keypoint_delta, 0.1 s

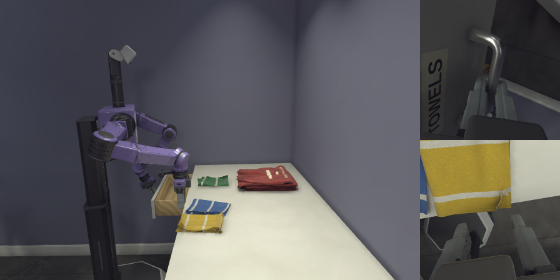R -146 534 1160, -1 100 0, -2 0 -100, 50. L -406 753 1788, 45 89 -1, -89 45 2, 12. Base. Camera 1456, -1 21 98, 100 3 0

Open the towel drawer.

R499499501500500499500500499 L482500500495499500476512500 B500500500
